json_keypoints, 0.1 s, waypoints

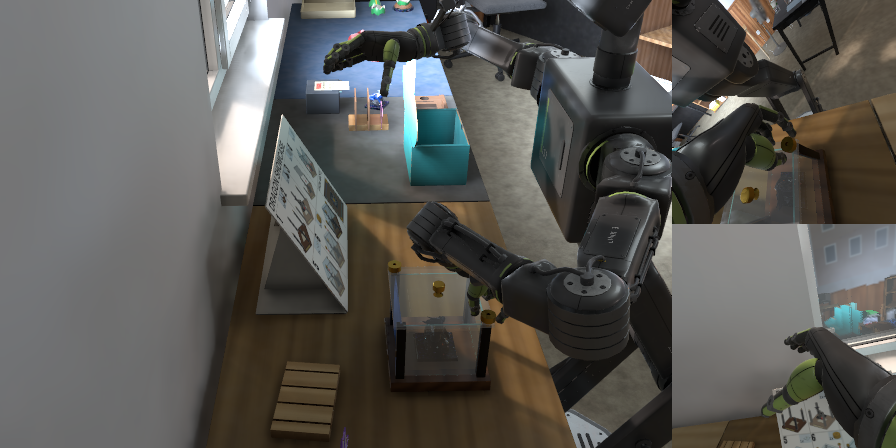R 455 -92 1277, 50 72 -47, 86 -36 35, 96, tips 15 -12 123, 21 106 124, 4 106 125, -13 107 122, -28 104 102. L 243 222 971, -1 -1 -100, 92 38 -1, 4, tips -1 -34 124, 32 -62 125, 6 -44 70, -9 -41 63, -22 -40 57. Camera 480 1144 1754, 1 -84 -54, -100 0 -2
{"right": {"points": [394.8, -178.9, 1334.4, 405.0, -70.9, 1256.9, 504.9, -113.2, 1297.9], "thumb": [14.9, -12.0, 123.1], "index": [21.1, 105.6, 124.2], "middle": [3.9, 106.3, 125.3], "ring": [-12.5, 106.7, 121.6], "little": [-28.1, 104.4, 102.2]}, "left": {"points": [243.9, 223.8, 1090.9, 253.9, 227.0, 970.7, 231.5, 217.8, 971.1], "thumb": [-1.3, -34.0, 123.7], "index": [31.6, -62.3, 125.3], "middle": [6.4, -44.2, 69.8], "ring": [-9.4, -41.4, 62.8], "little": [-21.5, -40.3, 56.7]}}

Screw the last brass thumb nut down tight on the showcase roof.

{"right": {"points": [394.5, -178.6, 1334.5, 404.7, -70.7, 1257.0, 504.6, -112.9, 1298.1]}, "left": {"points": [243.3, 223.2, 1092.0, 259.8, 229.8, 971.9, 225.9, 215.5, 972.1], "thumb": [15.6, -25.5, 123.8], "index": [15.1, -69.8, 125.3], "middle": [6.3, -44.2, 69.5], "ring": [-9.5, -41.3, 62.5], "little": [-21.2, -40.3, 56.2]}}
